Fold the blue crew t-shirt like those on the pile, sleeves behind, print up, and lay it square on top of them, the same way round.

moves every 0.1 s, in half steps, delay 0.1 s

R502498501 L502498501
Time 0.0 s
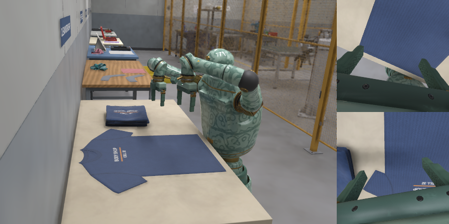C517 R489629702500600499545500411110e483585773 L525611625500600500455500589110e587567589

R498494511500504500500
R492486528500508500500
R486478545500514500500
R482472555500518500500
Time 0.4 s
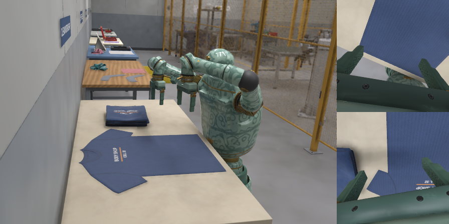C517 R488627706500600499541500409110e483585776 L525611625500600500455500589110e587567589

R481468561500520500500
R479464567502522501500 L500500500
R475462574502524501500
R473460577500524500500
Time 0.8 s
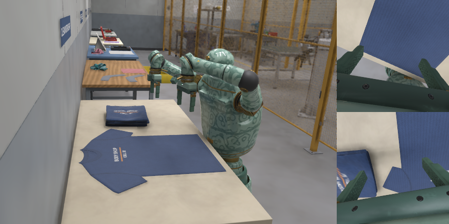C517 R483619722499600499524499403110e490583792 L525611625500600500455500589110e587567589

R474458580501526498500
R474458580503526499500
R475460579502524501500
R477460575502524501500
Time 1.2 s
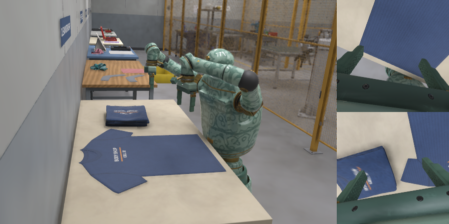C517 R477610739500600499506499400110e497583803 L525611625500600500455500589110e587567589

R477462571503524499500
R479466565503522499500
R481472554502518501500
R485476547502514501500e525482516
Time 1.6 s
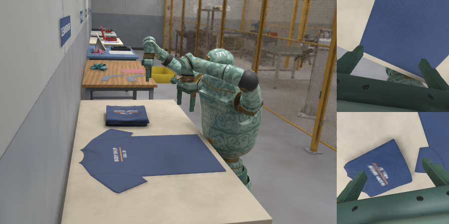C517 R473604752500600499491499400110e502582808 L525611625500600500455500589110e587567589

R490482531502510501500e521482511
R496490514e511486502
Re503494499
hold
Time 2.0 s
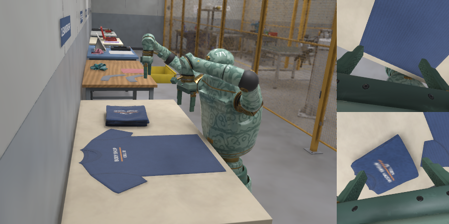C517 R471601757500600500485499401110e506579811 L525611625500600500455500589110e587567589

hold
B500501503
B502503513
B503505525
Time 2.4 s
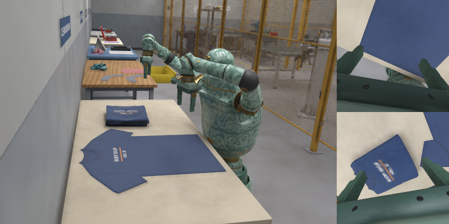C517 R470601755500600499487499401110e505579809 L526611624500600500453500588110e589567588

B505507537
B506510549
B507512558
B508513566
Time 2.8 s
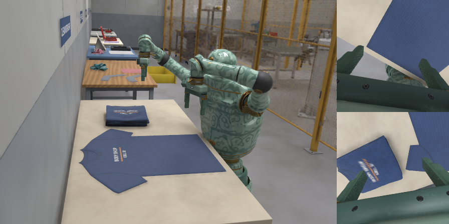C517 R466601734500600500498500400110e496579796 L537611611500600500443500582110e601567584

B508515572
B509516575
B509516577
B509516576
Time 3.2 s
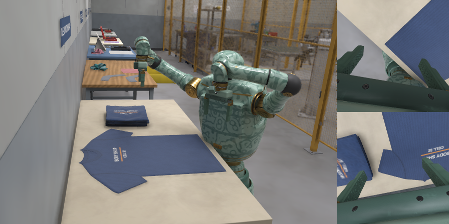C517 R466601691500600500523500403110e479579754 L565611589500600500425500566110e636567578

B509515573
B508514567
B507512560
B506510551
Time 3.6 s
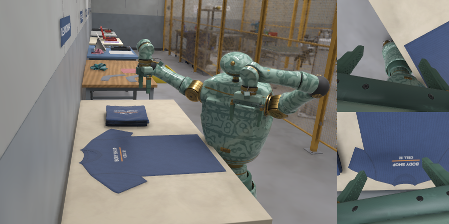C517 R473601660500600500540500408110e475579728 L589611577500600500414500551110e658567579

B505508540
B503506527
B502503515
hold
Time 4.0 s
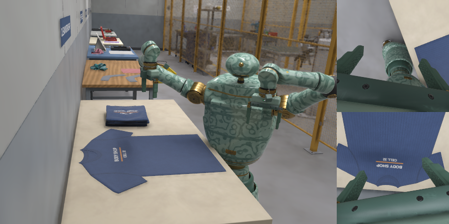C517 R480601642500600500550500413110e474579706 L604611572500600500409500542110e675567583

hold
hold
hold
hold
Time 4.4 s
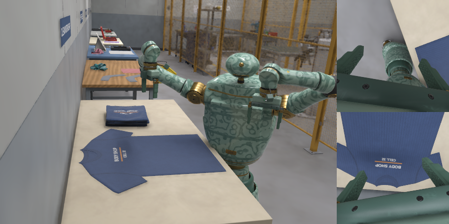C517 R480601642500600500550500413110e474579706 L604611572500600500409500542110e675567583

hold
R501498503 L500498500
R502486504e506484506 L502486501499500502500e503496499
R502470504e510460511 L502470504e502472508
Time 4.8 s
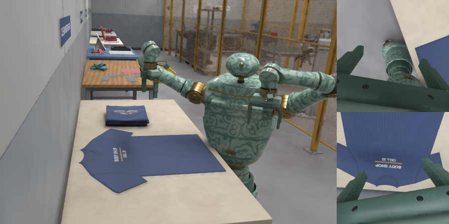C517 R480600642500600500550500413110e474578707 L604610572500600500409500542110e675567583

R502454504499500502500e511442512 L503456507e499446521
R502450504e513440510 L503450507e497436524
R500458500e512444507 L502456501e496444521
R498470496e510456504 L500470496e496456514
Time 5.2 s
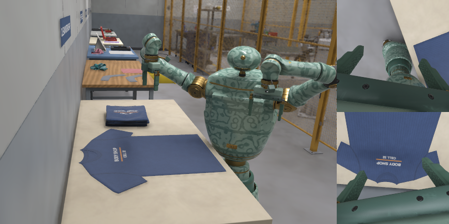C517 R480590643499600499550500413110e477565709 L604600573499600500409500542110e675555587

R498486496501500498500e504476500 L499486494501500498500e494476506
Re501492498 Le494492501
L498500499
hold
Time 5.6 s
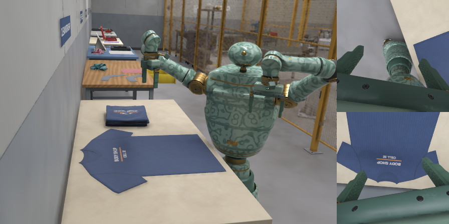C517 R480589642500600500550500413110e478562709 L604598572500600500409500542110e674552588

hold
R492510495499502502500 L495510511499504502500
R482526487498502503496e489520491 L490522520500508500496
R476536482497504505500e486528489 L485530524500510500500
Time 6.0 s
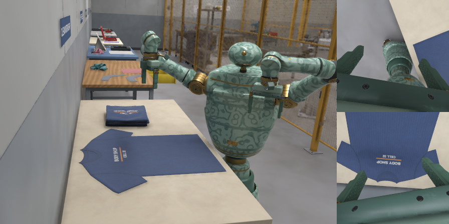C517 R478591640499600499549500413106e477564708 L603601574500600500410500544106e674552587

R473540483499504506497 L483534527500512500497
R471542482499504506500 L481538531500514500500
R469546478496504507496 L480542532500514500496
R465550473496506507500 L479544534500516500500
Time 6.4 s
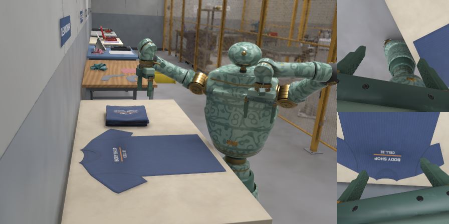C517 R471601636494600498546501411099e474569706 L599609580500600500415500553099e671555585

R462554474497506508496 L477548537502516501496
R460556473496506510500 L476550539501518503500
R459560472495506508496 L475552541499518502496
R458562469495506508500 L473554544500518500500
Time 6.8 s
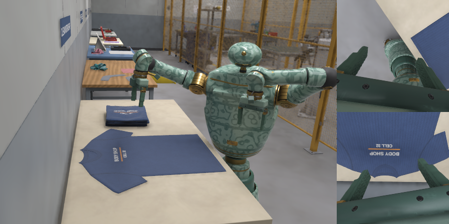C517 R464612631489599497543502410091e473572703 L594619587500600500422500562091e668559582

R456564468496506510496 L472558546500520500496
R455566467496506510500 L473560544500522500500
R455566467494506510496 L473560544501520503496
R452568468494506510500 L472560546501520503500
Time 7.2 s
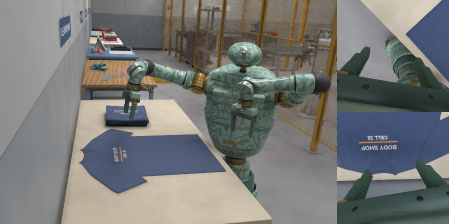C517 R454626623483598495538502408083e471577699 L588632597501600500432501573083e658564579

R452568468495508511496 L470560548500522500496
R453568466496508510500 L470560548500522500500
R453566466495506508496 L472560546502520501496
R455566467494506510500 L473560544501520503500
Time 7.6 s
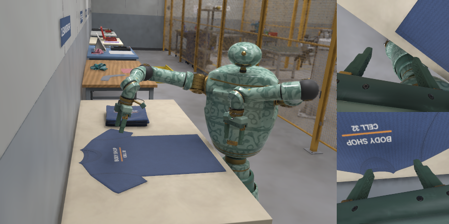C517 R442643615476597494532502405075e471584690 L581647608500600500446500584075e644573576

R456564468495506511496 L473558544499520502496
R455562470495506511500 L474556542500520500500
R457560471495506508496 L475554541500518500496
R460556470495506508500 L476552539499516502500
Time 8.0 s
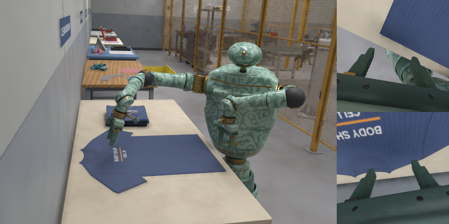C517 R433657609469595492528501404067e472591681 L575660617500600500459500591067e631582577

R463552472496506510500 L476548539501516503500
R465550473496504510500 L478546536502516501500
R466546474496504507495 L482542533500516500495
R469542478496504507500 L481538531499514502500e468540513
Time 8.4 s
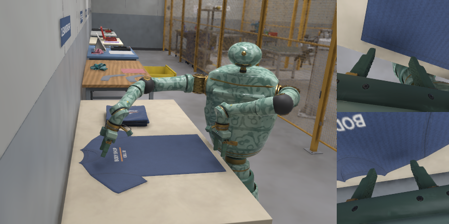C517 R426667604464593492524501403062e474596673 L570669624500600500469500595062e624588579

R472538480497504508500 L483536527499512502500
R475534480497504508500 L485532524500510500500
R478528482 L489526521500510500500
R487516490498502503500 L494514513
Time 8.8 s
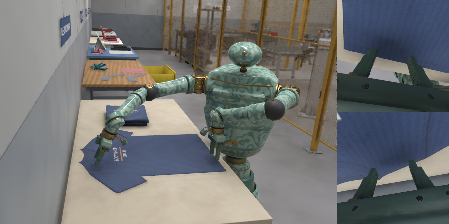C517 R420676599460591492521500402062e478604664 L566676629500600500477500597062e617596582

R498502496499500502497 L499504506499502502497
R502496501499500502500 L501500503500500500497
R502498501 L502498501502500501500
L500498500
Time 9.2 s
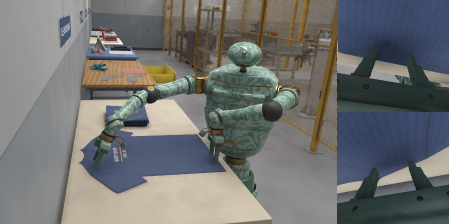C517 R419677599459591491521500402059e480606661 L566678631500600500479500598059e615598583

L500500500500500500500
hold
hold
R500498500
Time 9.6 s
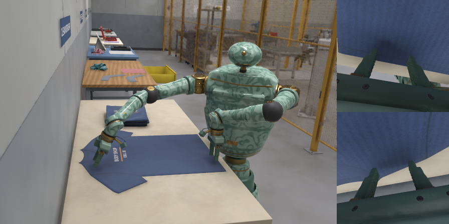C517 R419677599459591491521500402059e480606661 L566678631500600500479500598059e616598583

hold
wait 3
R502498501
R502496501
hold
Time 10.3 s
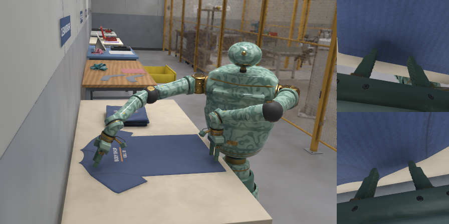C517 R419677599459591491521500402059e480606662 L566678631500600500479500598059e616598583

hold
hold
R499504497 L501502498
R498508496 L501506498
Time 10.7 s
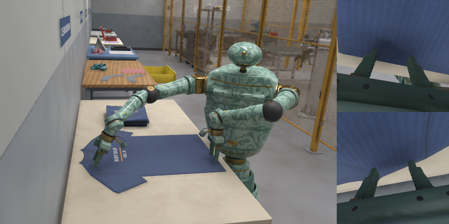C517 R419677599459591491521500402059e480606662 L566678631500600500479500598059e616598583

R497510493 L502510497
R494510494 L502512497
R494512494 L500514496
R496514495 L499514497
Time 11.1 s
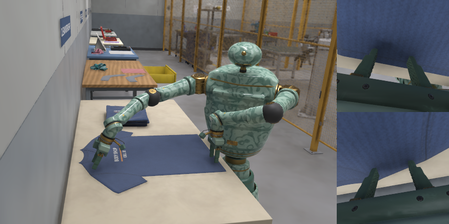C517 R418680597459591491521500402059e484610657 L566681630500600500479500598059e616600583

R497510493 L501512498
R498508496 L501508498
R499504497 L501504498
hold
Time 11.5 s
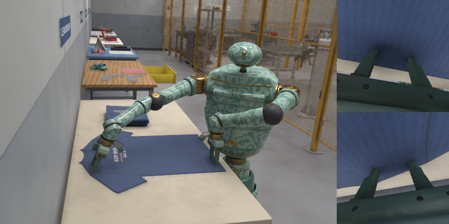C517 R417681596459591491521500402059e488613652 L566682629500600500479500598059e616601583

hold
R500504500 L500504500
R500506500 L500506500
hold
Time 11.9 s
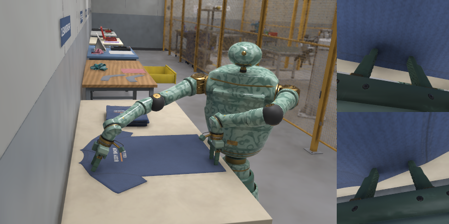C517 R417681596459591491521500402059e488613651 L566683629499600500479500598059e616602583

hold
R500506500500500500494 L500506500500500500494
hold
hold
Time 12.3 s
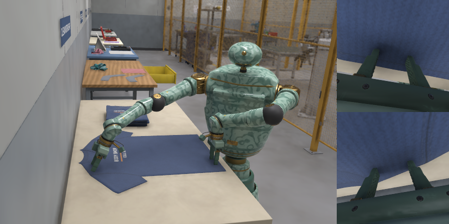C517 R417681596458591491521500402053e489614651 L566683629499600500479500598053e616602583

hold
R499506502500500500493 L501506498500500500492
hold
R499506502501500498493 L500506500500500500494
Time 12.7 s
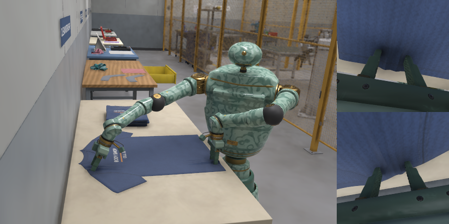C517 R417681596458590491521500402046e489614651 L566683629499600500479500598045e617602583

Re503504499
R502506501500500500500e492500505
R500506500500500500493e497500505 L500506500499500497493
Re500502500
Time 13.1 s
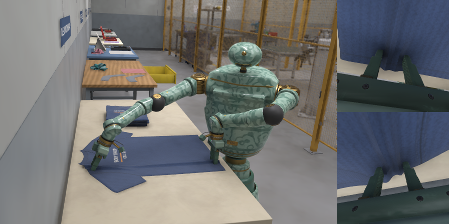C517 R417681596459591491521500402033e489614651 L566683629499600500479500598033e617602583

Re500502500
hold
R501506503500500500493 L502506501500500500493
Re502504501
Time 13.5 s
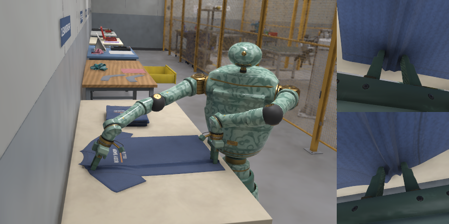C517 R417681596458591491521500402026e488613652 L566683629499600500479500598026e616602583

hold
hold
hold
R501506503501500498494 L500506500500500500493
